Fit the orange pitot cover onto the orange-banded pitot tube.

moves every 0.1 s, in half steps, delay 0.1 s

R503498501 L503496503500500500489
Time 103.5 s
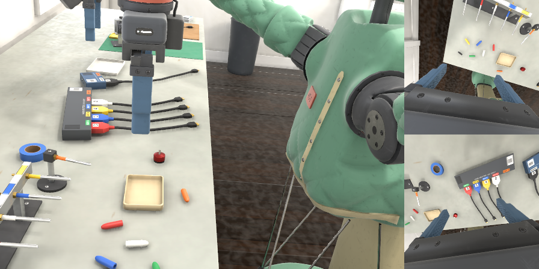C527 R436565505500600500489500599110e482529622 L481555377500600500489500599110e595496322

L507504515499504498500
L512516536501512496478
L521534561499524492500
L530546581500538487489
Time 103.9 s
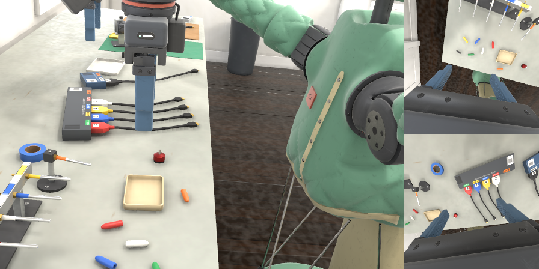C527 R436566505500600500489500599110e482529622 L482557380502600500493500600088e594496322

L534552588498550482500
L533556586497558478488
L529554579495560479500
L529552573493560479489
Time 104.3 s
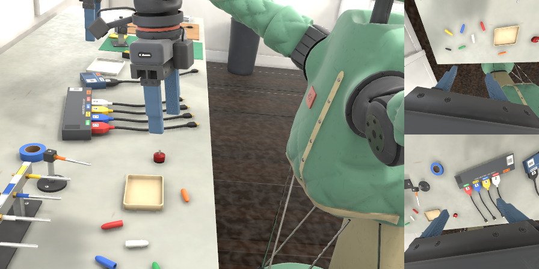C527 R436566505500600500489500599110e482529622 L488567397513599496526501597065e583492327

L528552569489562480500
L526552565487562481489
L524554564486560484500
L523558562484558484500e386502549
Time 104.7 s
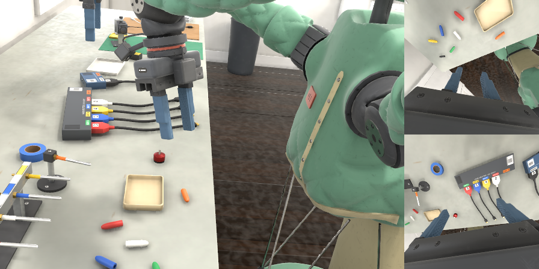C527 R436566505500600500489500599110e482529621 L494581412523595478569501573043e566486337

L521564561483558487489e376522544
L519574561483556489500e375516561
L517580557487546492500e385506577
L517580551490534495500e388532555
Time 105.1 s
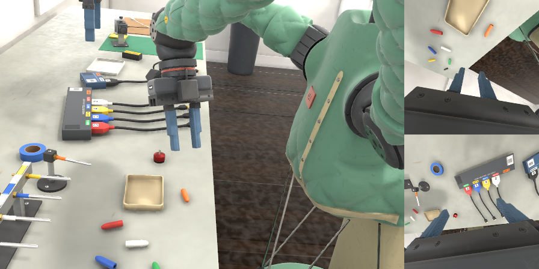C527 R436566505500600500489500599110e482529622 L498595425518589458592500539032e544486348

L514576542493522498500e389576516
L510574528497512499500e399598496
L506568517500504500500e421590491
L505550509e447566493
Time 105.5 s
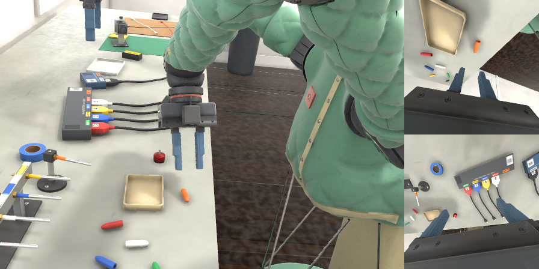C527 R436566506500600500489500599110e482529622 L500611433513586451597500525032e523497355

L506530504e468544494
L505514503e480536490
L503508501e483534489
Le489526491
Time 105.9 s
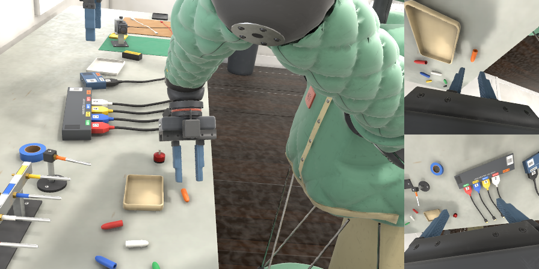C527 R436565506500600500489500599110e482529622 L500618434513586451597500526032e515507354

hold
hold
hold
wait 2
L502496499
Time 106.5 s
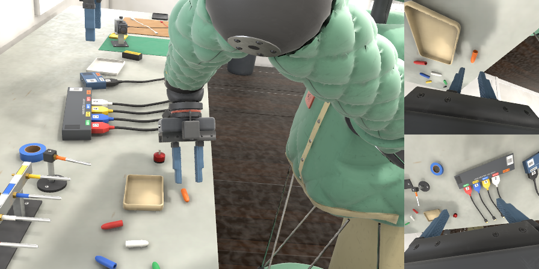C527 R436566506500600500489500599110e482529622 L500618434513587452597500526032e515509353

L504496499
L504496499
hold
hold
L500518500
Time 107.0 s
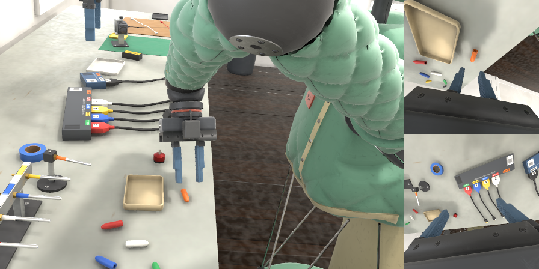C527 R436566506500600500489500599110e482529622 L500618433513587452597500526032e515509352

L500536500
L499542498
L501536497e475532502
L502524499e480530498
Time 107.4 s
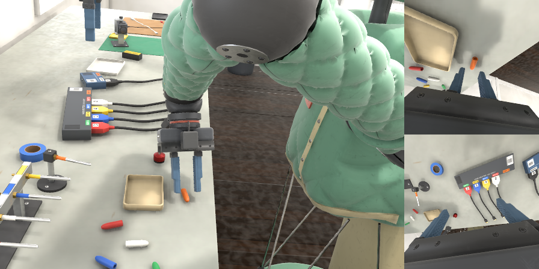C527 R436566506500600500489500599110e482529622 L500625433513586451597500526032e512512354

L503514501e485524499
L503504501
hold
L502498499500500500468
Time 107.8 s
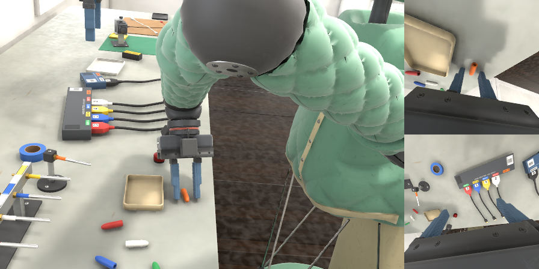C527 R436566506500600500489500599110e482529622 L500628433513587451597500526032e510515354

hold
hold
hold
hold
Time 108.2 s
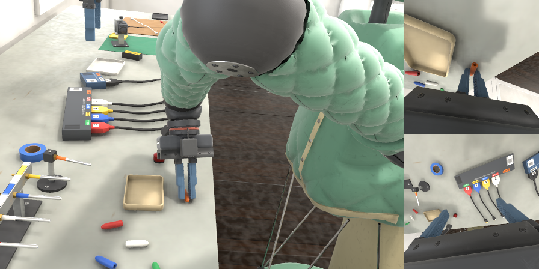C527 R436566506500600500489500599110e482529622 L500628433513586451597500526011e510515354

hold
L500476500501498502500
L495452497501490502500
L480432496500468500500e530480481
L466426493500446500500e530486477
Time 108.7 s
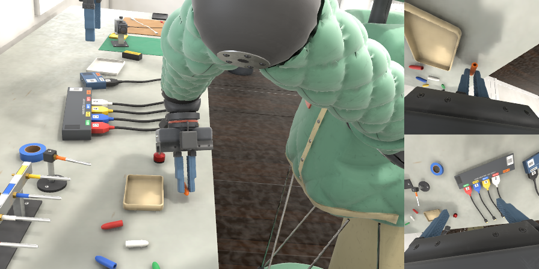C527 R436566506500600500489500599110e482529622 L499622433515587452595501530011e512512353

L451436491500432500500e525494479
L444456491500428500500e514500485
L438472491499426498500e503510490
L430480494500424500500e497512492
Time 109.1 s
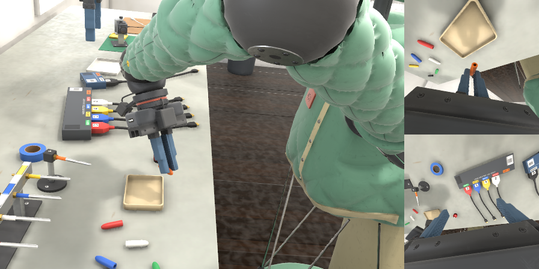C527 R436566506500600500489500599110e482529622 L489611432535587465570500571011e519510348

R503496501 L422494499500426500500e484520501
L418504502500436500500e473522509
L423510505501458502500e466524518
L437508507501480502500e463520523
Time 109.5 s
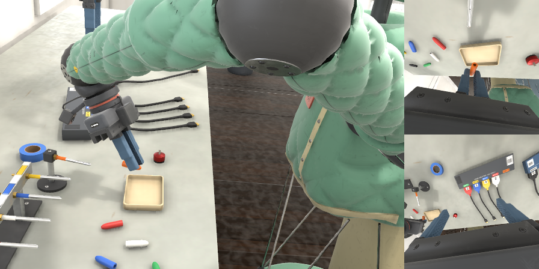C527 R436565506500600500489500599110e482529622 L472610431549586486527500596011e518512347

L460506507
L475502506
L487500505
L492498503
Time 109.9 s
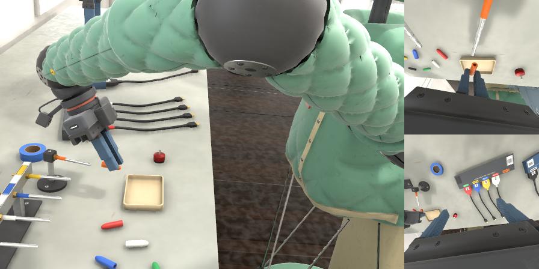C527 R436566506500600500489500599110e482529622 L463612433549587489523500597011e513514350

hold
R502498499 L500498500500498500500
L500498500
hold
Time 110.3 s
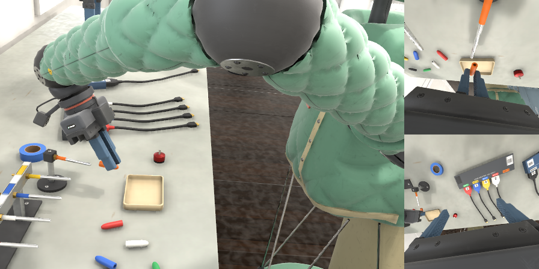C527 R436566506500600500489500599110e482529622 L462612433549587489522500597011e513514351

hold
hold
L501498496
L495498491
L492498490
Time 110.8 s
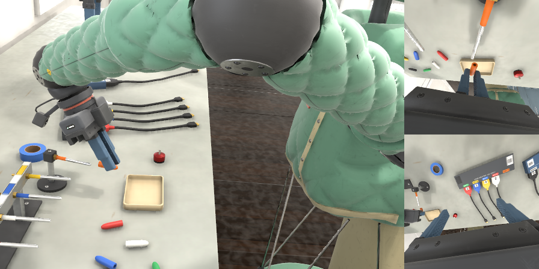C527 R436566506500600500489500599110e482529622 L462612433549587489522500598011e513514351

L489498493
L490498497
L492496501
L492496503
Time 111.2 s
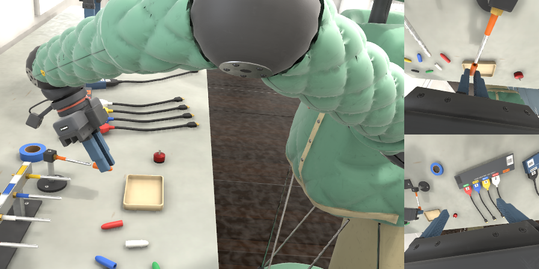C527 R436566506500600500489500599110e482529622 L459612431549587489522500598011e512514351

L491496503
L486498503e479518512
L484498503e477524508
L480498505e475528508
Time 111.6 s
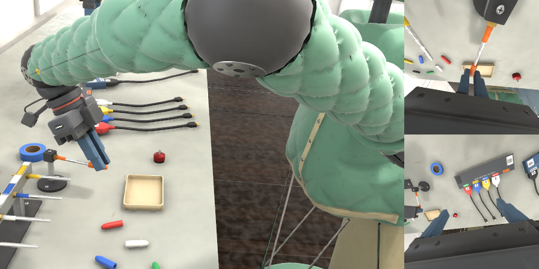C527 R436566506500600500489500599110e482529622 L457612432549587489522500598011e511515352

L479496505e475532506
L479498505e475534506
L480496505e477532506
L482496504499500503500e479528507
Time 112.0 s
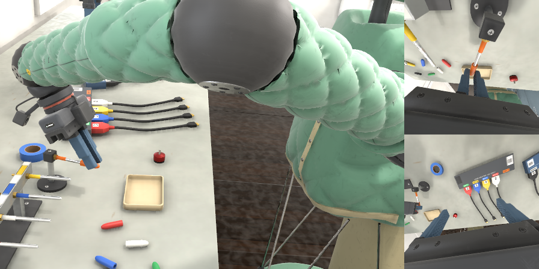C527 R436566506500600500489500599110e482529622 L452612433549586489522500597011e508519352

L489496504e481524506
L494496502
hold
hold
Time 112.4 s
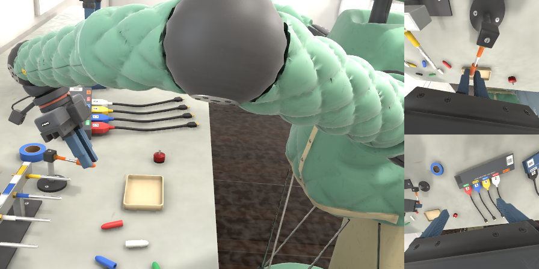C527 R436565506500600500489500599110e482529622 L451612433549586488522501597011e506522352

hold
L496496501501500502521
hold
hold
hold
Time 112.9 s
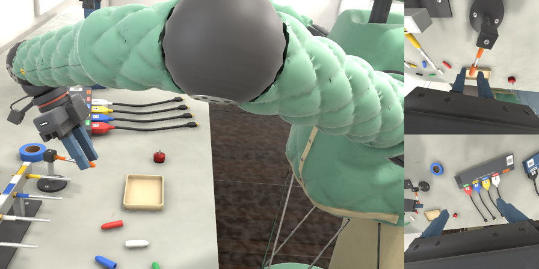C527 R436566506500600500489500599110e482529622 L450612433549586489522500597032e506523353

hold
hold
L510484499
L518462496
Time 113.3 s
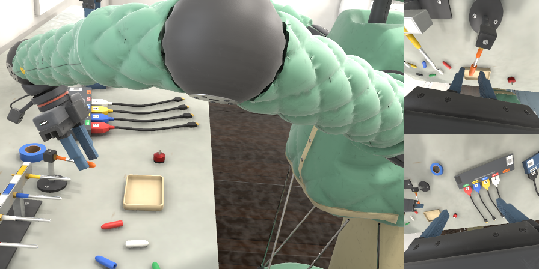C527 R436566506500600500489500599110e482529622 L450612433548587489522500597032e506522353

L532434493500500500540
L547414490500500500540
L553414488500500500540e537474479
L545430491500500500540e528486482
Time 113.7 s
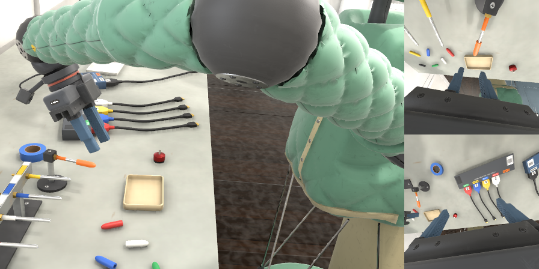C527 R436566506500600500489500599110e482529622 L457598432548587489522501597047e513516349

L532458493500500500540
L514480497500500500534
hold
hold
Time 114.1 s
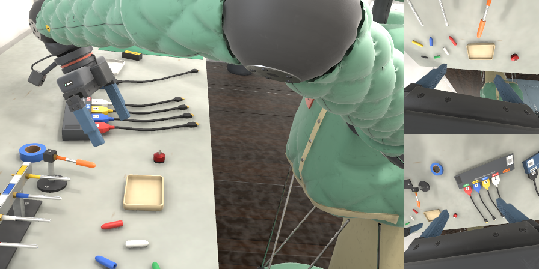C527 R436566506500600500489500599110e482529622 L462591431548587489522500597110e519513345

hold
hold
L504496499
hold
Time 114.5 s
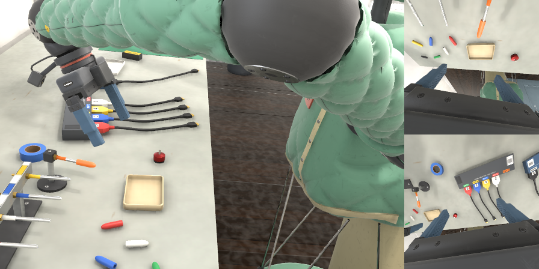C527 R436566506500600500489500599110e482529622 L462591431548587489522500597110e519513346

hold
hold
hold
hold
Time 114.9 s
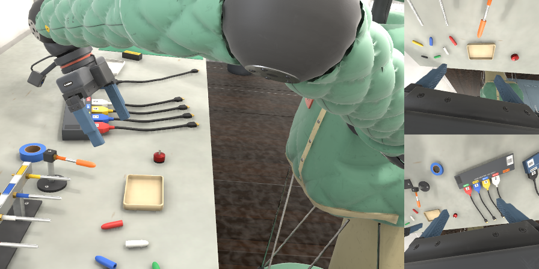C527 R436566506500600500489500599110e482529622 L462591430548587489522500597110e519513345

hold
hold
hold
hold
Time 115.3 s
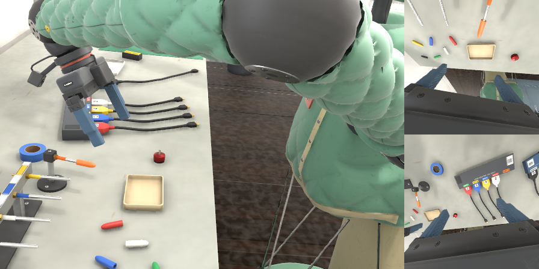C527 R436566506500600500489500599110e482529622 L462591430548587489522500597110e519513345

done
